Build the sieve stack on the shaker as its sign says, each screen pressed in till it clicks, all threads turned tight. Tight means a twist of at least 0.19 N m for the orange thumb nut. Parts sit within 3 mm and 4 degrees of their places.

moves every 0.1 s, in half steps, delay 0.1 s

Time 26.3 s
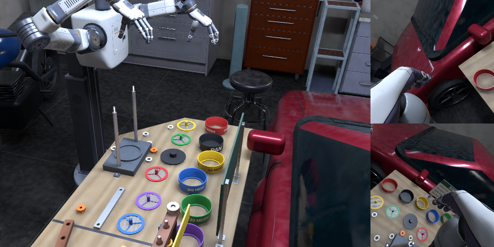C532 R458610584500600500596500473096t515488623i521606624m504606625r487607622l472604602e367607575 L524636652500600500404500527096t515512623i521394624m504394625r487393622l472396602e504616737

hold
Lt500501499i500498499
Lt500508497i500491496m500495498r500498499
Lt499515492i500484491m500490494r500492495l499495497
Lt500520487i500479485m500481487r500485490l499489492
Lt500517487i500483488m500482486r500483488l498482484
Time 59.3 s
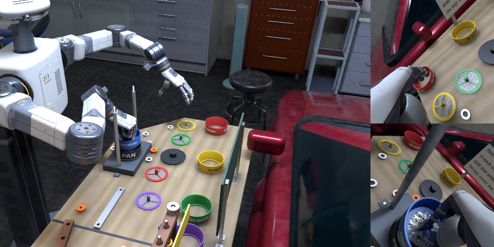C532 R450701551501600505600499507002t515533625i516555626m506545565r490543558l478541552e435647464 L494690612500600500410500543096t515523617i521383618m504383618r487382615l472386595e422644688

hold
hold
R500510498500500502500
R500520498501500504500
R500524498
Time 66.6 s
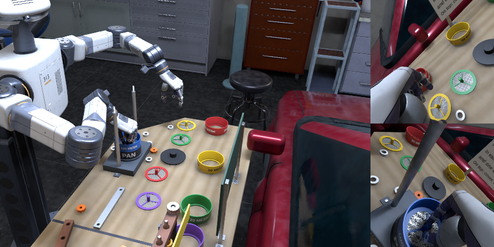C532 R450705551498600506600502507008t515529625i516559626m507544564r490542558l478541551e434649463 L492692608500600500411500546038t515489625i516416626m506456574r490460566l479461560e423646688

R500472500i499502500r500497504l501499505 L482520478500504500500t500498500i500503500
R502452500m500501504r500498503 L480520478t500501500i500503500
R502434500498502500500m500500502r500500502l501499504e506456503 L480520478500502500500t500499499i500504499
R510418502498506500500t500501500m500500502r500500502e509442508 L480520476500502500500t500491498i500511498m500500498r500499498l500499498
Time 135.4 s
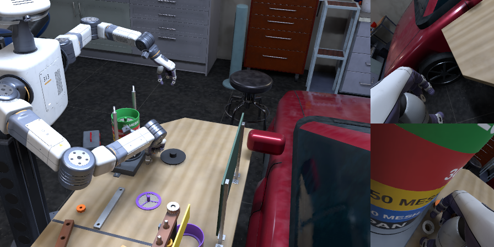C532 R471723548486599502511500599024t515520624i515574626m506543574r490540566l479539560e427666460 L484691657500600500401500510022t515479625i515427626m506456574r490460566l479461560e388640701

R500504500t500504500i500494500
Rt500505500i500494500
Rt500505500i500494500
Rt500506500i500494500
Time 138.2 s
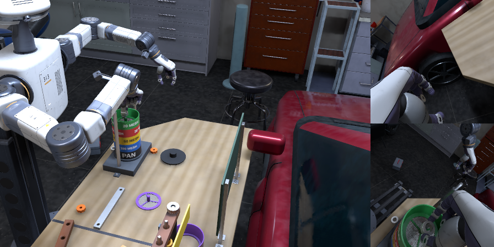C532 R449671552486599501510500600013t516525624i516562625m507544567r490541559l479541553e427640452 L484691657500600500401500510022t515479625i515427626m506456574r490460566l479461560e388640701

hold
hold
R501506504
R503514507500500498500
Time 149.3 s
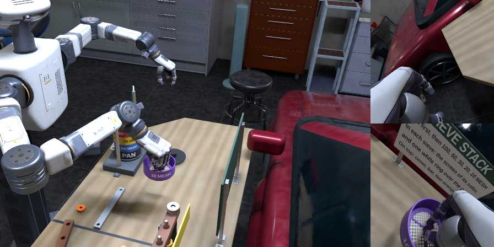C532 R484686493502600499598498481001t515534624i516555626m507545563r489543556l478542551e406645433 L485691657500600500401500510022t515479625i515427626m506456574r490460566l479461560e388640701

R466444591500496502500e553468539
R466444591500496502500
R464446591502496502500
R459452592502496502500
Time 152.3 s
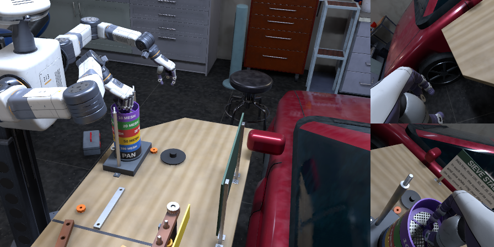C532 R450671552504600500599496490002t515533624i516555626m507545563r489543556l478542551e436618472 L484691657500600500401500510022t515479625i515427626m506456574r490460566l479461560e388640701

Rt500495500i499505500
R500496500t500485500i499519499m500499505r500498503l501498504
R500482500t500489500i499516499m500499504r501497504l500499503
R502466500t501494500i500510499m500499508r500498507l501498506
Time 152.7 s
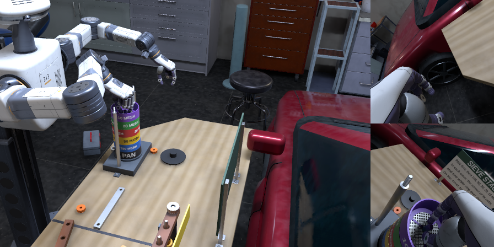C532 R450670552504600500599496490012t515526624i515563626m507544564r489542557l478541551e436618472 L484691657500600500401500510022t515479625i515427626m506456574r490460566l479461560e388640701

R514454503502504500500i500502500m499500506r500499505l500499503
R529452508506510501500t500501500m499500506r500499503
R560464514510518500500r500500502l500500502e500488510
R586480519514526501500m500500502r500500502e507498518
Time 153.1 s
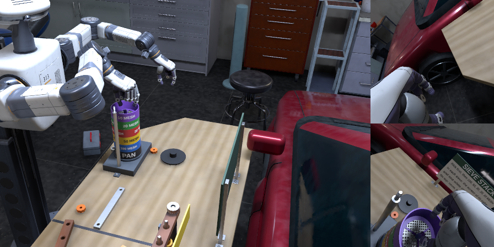C532 R453662552504600502599497486023t515520624i515573625m506543572r490540563l478539556e435615472 L484691657500600500401500510022t515479625i515427626m506456574r490460566l479461560e388640701

R590494520514524501500
R576506517512516500500r500500502l501500501
R559508512509512498500l501500501
R539508508506508499500
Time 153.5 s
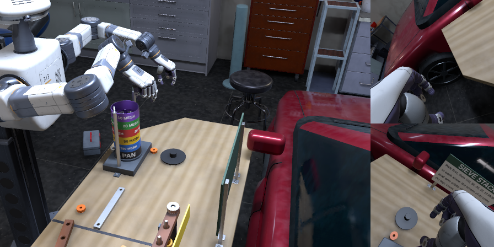C532 R471659556503599510596500471023t515521624i515573625m506543574r490540565l478540558e437616476 L485691657500600500401500510022t515479625i515427626m506456574r490460566l479461560e388640701

R520504504
hold
R500500500500500498500
hold
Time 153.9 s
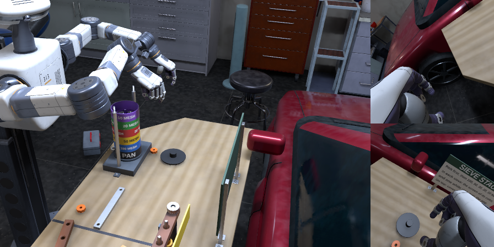C532 R476660558504599513594500467023t515521624i515573625m506543574r490540566l479539559e438618477 L484691657500600500401500510022t515479625i515427626m506456574r490460566l479461560e388640701

hold
B500504496
B501512490
B503521482
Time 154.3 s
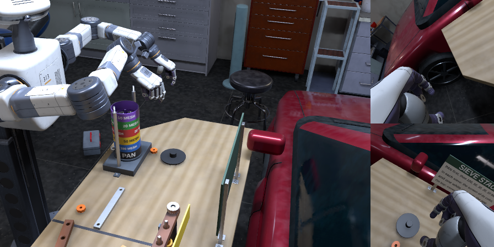C532 R476660557505599513594500467023t515521624i515573625m506543574r490540566l479539559e438618477 L485691657500600500401500511022t515479625i515427626m506456574r490460566l479461560e389640701

B504529475
B504536469
B504544463
B503551457
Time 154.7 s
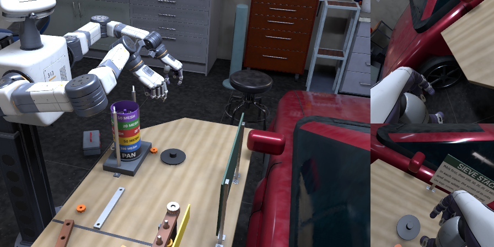C532 R478660560506599513592500460023t515521624i515573625m506543574r490540566l479539559e435618482 L494691658500600500402500518022t515479625i515427626m506456574r490460566l479461560e401640709

B502557452
B500561449
B498566445
B495569443
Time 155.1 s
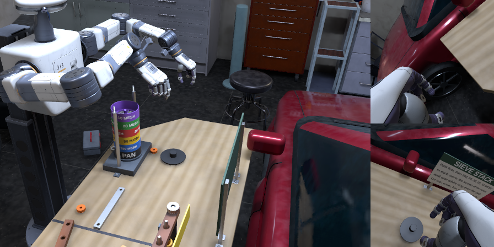C532 R482660566508599512585500448023t515521624i515573625m506543574r490540566l479539559e428618495 L511691661500600500405500531022t515479625i515427626m506456574r490460566l479461560e426640724

B492569442
B489570441
B485568442
B483565445
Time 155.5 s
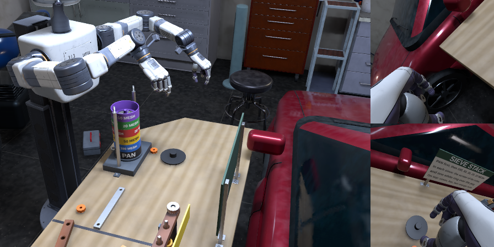C532 R483660574509599510575500434023t515521624i515573625m506543574r490540566l479539559e417618514 L528691663500600500412500547022t515479625i515427626m506456574r490460566l479461560e456640740

B482562446
B481556450
B480550454
B481543460
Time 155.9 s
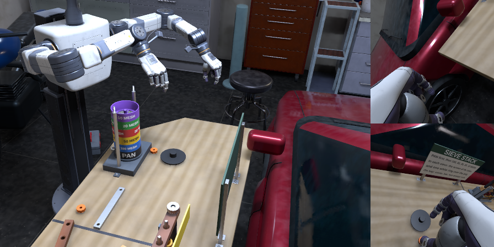C532 R480660584511599509563500423023t515521624i515573625m506543574r490540566l479539559e406618535 L540691664500600500421500561022t515479625i515427626m506456574r490460566l479461560e481640752

B483536465
B485530471
B488522478
B491514486
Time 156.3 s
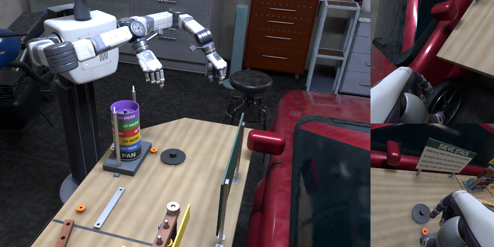C532 R477660591512599507554500416023t515521624i515573625m506543574r490540566l479539559e398618550 L545691664500600500428500569022t515479625i515427626m506456574r490460566l479461560e496640757

B495507493
hold
hold
hold
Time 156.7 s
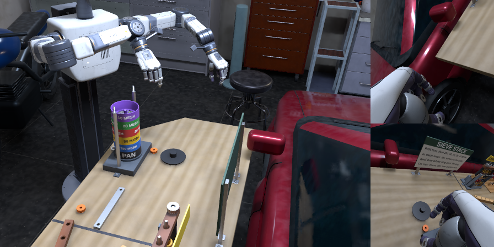C532 R476660593512599507552500415023t515521624i515573625m506543574r490540566l479539559e396618554 L545691664500600500430500571022t515479625i515427626m506456574r490460566l479461560e499640759

hold
hold
R490512498500506500500
R479528494500512500500
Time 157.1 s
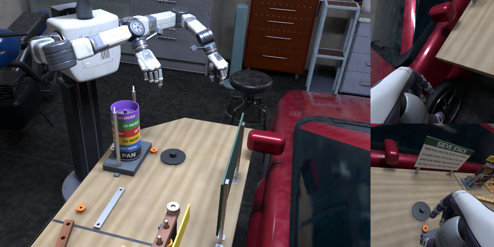C532 R476660592512599507552500415023t515521624i515573625m506543574r490540566l479539559e396618554 L546691664500600500430500571022t515479625i515427626m506456574r490460566l479461560e499640759

R464546497500520500500
R453558503500524500500e499516496
R442568507500528500500e494498497
R434574505500530500500e494484501
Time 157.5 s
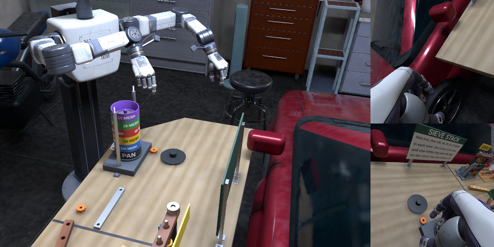C532 R469669592513599506541500409023t515521624i515573625m506543574r490540566l479539559e395621552 L546691664500600500430500571022t515479625i515427626m506456574r490460566l479461560e499640759

R431576497500530500500e492490498
R433576487500528502500e492518490
R433576477500528502500e483536480
R435576469500526500500e478546479
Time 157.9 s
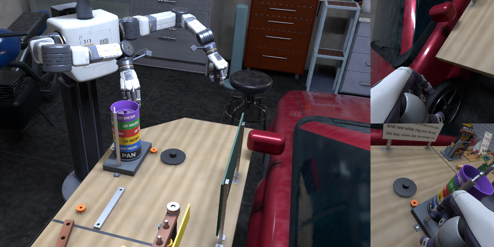C532 R455685591514599502520499402023t515521624i515573625m506543574r490540566l479539559e393621552 L546691664500600500430500571022t515479625i515427626m506456574r490460566l479461560e499640759

R441574460500522500500e468544477
R444572452500520502500e456542473
R450570445500520502500e450542474
R453568440500518500500e445538477
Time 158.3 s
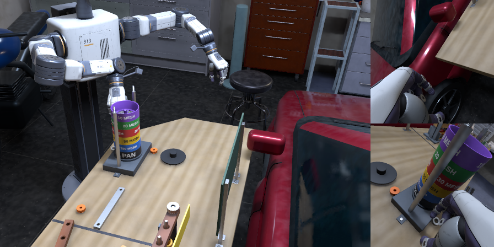C532 R442701583514599500503500400023t515521624i515573625m506543574r490540566l479539559e386630547 L546691664500600500430500571022t515479625i515427626m506456574r490460566l479461560e499640759

R463558440500514500500e443536479
R472546446500510500500e450530484
R482534456500508500500e462522488
R490522467
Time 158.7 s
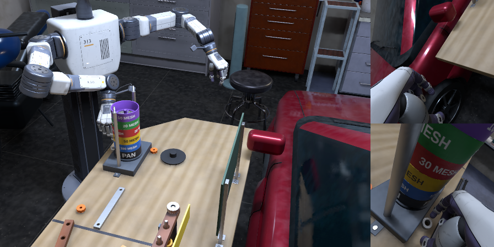C532 R433714571514599499492500400023t515521624i515573625m506543574r490540566l479539559e374638542 L545691664500600500430500571022t515479625i515427626m506456574r490460566l479461560e499640759

R497512483500502500500
R499502494
hold
hold
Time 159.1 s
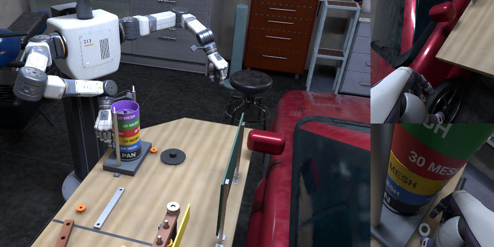C532 R432717566514599499490500401023t515521624i515573625m506543574r490540566l479540559e371640541 L546691664500600500430500571022t515479625i515427626m506456574r490460566l479461560e499640759

R500510500
R500522500
R500528500
R500530500
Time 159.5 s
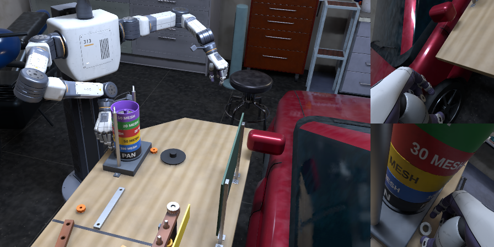C532 R432720566514599498490500401023t515521624i515573625m506543574r490540566l479540559e371641541 L546691664500600500430500571022t515479625i515427626m506456574r490460566l479461560e499640759

R500522500
R500514500
hold
hold
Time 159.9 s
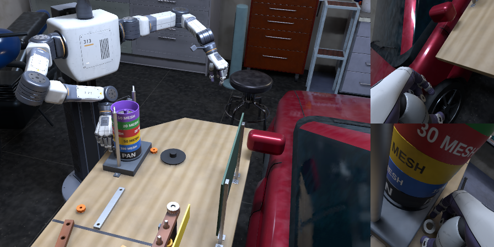C532 R432724566514599498490500401022t515521624i515573625m506543574r490540566l479540559e372644542 L546691664500600500430500571022t515479625i515427626m506456574r490460566l479461560e499640759

hold
Rt500505500i500495500
hold
Ri500494500
Rt500505500i500494500
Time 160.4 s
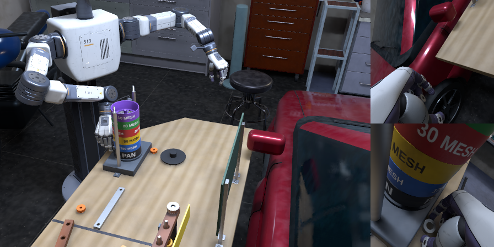C532 R432724566514599499490500401018t515523625i515569626m506543574r490540566l479540559e371644542 L546691664500600500430500571022t515479625i515427626m506456574r490460566l479461560e499640759

Rt500505500i500494500
Rt500505500i500494500
Rt500506500i500494500
Rt501506499i501495499r500500499
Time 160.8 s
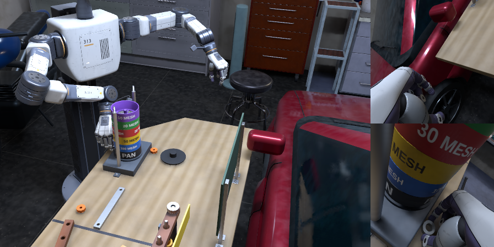C532 R432724566515599499490500401014t515525625i515564626m506543574r490540566l479540559e371644542 L545691664500600500430500571022t515479625i515427626m506456574r490460566l479461560e499640759

Rt501510497i501492497m500500498r500500497l500500499
Rt502514496i502489496m500500497l500500497
Rt501514496m500500497r500500497
Rt501514497i501489497m500500497r500500497l501501498
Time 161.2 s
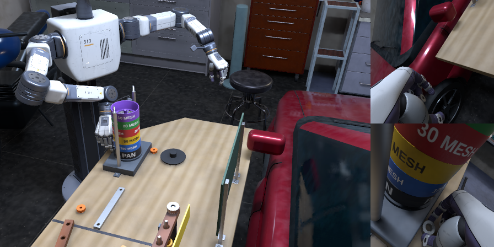C532 R432724566514599499490500401012t515526624i516562625m506543572r490540564l479540557e371644542 L546691664500600500430500571022t515479625i515427626m506456574r490460566l479461560e499640759

Ri501489497m500500497r500500497l501501498
Rm500500497r500500497l501501498
hold
Rm500500497r500501497l500500498
R498494498
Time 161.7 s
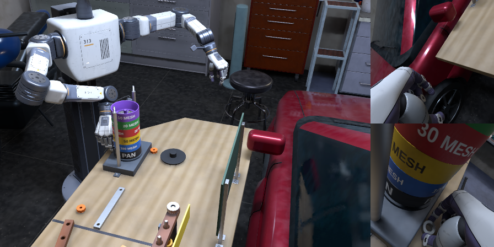C532 R432724566515599499490500401012t515526624i515562625m506544568r490540560l479541554e371644542 L546691664500600500430500571022t515479625i515427626m506456574r490460566l479461560e499640759

R498478498m500500497r500501498l500500498e500482500
R496458491e487466495
R487442481t502509498i502492498m500501497r500501498l500501498e467458493
R481428470t502506499i501494499m500501499r500502499l500501500e447454492
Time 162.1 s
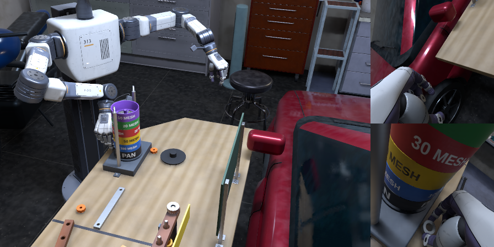C532 R431719565514599498490500401011t514527624i515563626m506544565r490541558l479541552e370641541 L546691664500600500430500571022t515479625i515427626m506456574r490460566l479461560e499640759

R479416461m500500501r500501501l500500501e436446494
R481410460500496500500t501506499i500494498m500500502e433446499
R486408458500494502500m500500502l501499502e434448503
R490406459500494502500e436454506
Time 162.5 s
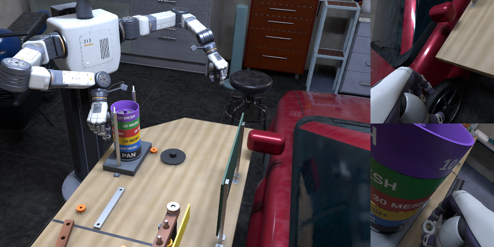C532 R427702558515599499491500400013t515526625i515563626m506544565r490542558l478541552e357630540 L545691664500600500430500571022t515479625i515427626m506456574r490460566l479461560e499639759

R494404460500492500500e441456511
R498406461500490500500
R503406462500488500500
R515406466500486500500
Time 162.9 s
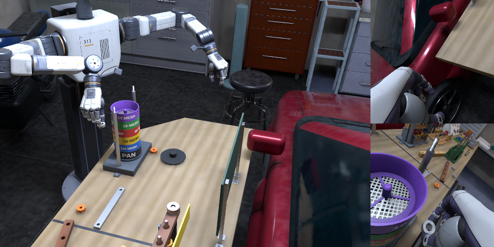C532 R426682549514599499497500400013t515526625i515563626m506544566r490542558l479541554e345621542 L546691664500600500430500571022t515479625i515427626m506456574r490460566l479461560e499640759

R530406473500484500500m500500501r500500501
R549422489500482500500e523462509
R570444508498482500500
R577474523498482500500
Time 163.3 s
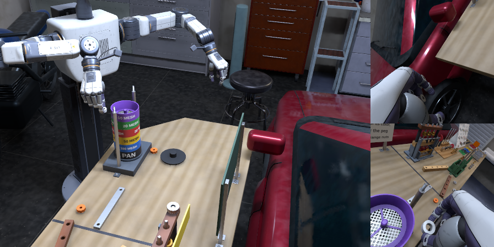C532 R432662544514599502509500400013t515526625i515563626m506544566r490542559l479541554e343614544 L545691664500600500430500571022t515479625i515427626m506456574r490460566l479461560e499640759

R571502532500482500500
R555516531500486500500
R536520525500490498500
R519514516500492498500
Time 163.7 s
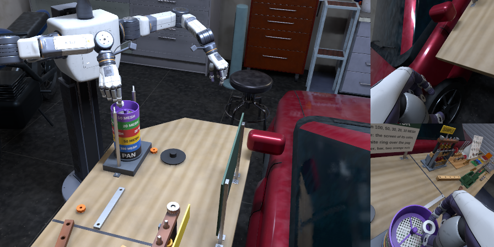C532 R446661550513599503521500402013t515526625i515563626m506544566r490542559l479541554e356611544 L546691664500600500430500571022t515479625i515427626m506456574r490460566l479461560e499640759

R507506507
hold
R500500500
hold
R500504498
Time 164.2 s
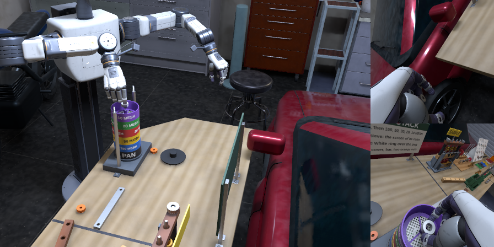C532 R449662552514599503524500403013t515526625i515563626m506544566r490542559l479541554e358612544 L546691664500600500430500571022t515479625i515427626m506456574r490460566l479461560e499640759

R501510496502500498500
R499518496504500499500
R499522496e498502500
R500524498e502504498
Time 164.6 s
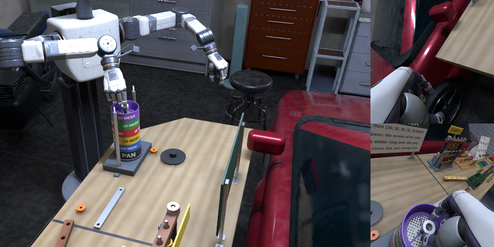C532 R449665551514599505524502403013t515526625i515563626m506544566r490542559l479541554e358613544 L546691664500600500430500571022t515479625i515427626m506456574r490460566l479461560e499640759

R502526502e505510497
R500526502
R500518500
R500512498
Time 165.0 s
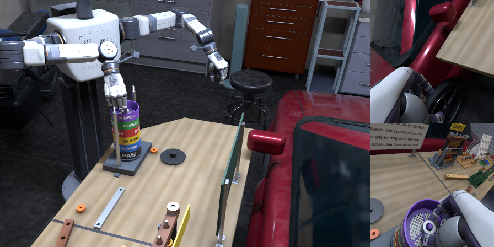C532 R449670551514599505524501403013t515526625i515563626m506544566r490542559l479541554e358615543 L546691664500600500430500571022t515479625i515427626m506456574r490460566l479461560e499640759

hold
R500500500
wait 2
R500498500t500503499i500497499 L493504484500504500500t500507500i500493500
Rt499500500i500499500 L484506466500506500500
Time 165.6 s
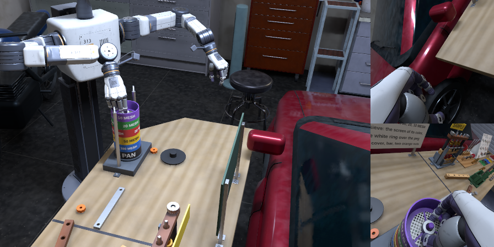C532 R449671551514599505524502403013t515526625i515563625m506544566r490542559l479541554e358616543 L546691664500600500430500571022t515479625i515427626m506456574r490460566l479461560e499640759

Rt500498500i500502500 L477510451500510500500
R500498498t501496500i500504500 L472514437500512500500
Rt501493500i500508500m500500502r500499502l500499501 L464518422500514500500
R500496500t501496500r500500502l500499502 L460520413500516500500
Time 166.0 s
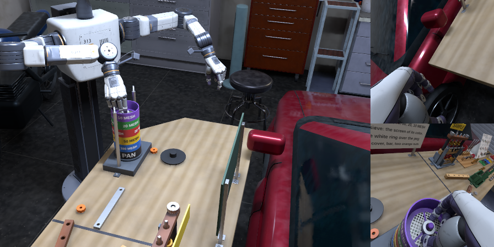C532 R449671551514599505524501403016t515524625i515566626m506544566r490542559l479541554e358615543 L541693654500600500435500576032t515485625i515421626m506456574r490460566l479461560e504639753

R500484500t500499500i500504500m500501504r499500503 L459520408500516500500
R498466500m500499505r499500503l500500502 L459518408500516500500
R489456496t500501500m500499505 L459518410500516500500e538500420
R474452489500500502500t500501500r500500502l500500502 L459518410498514500500e535498417
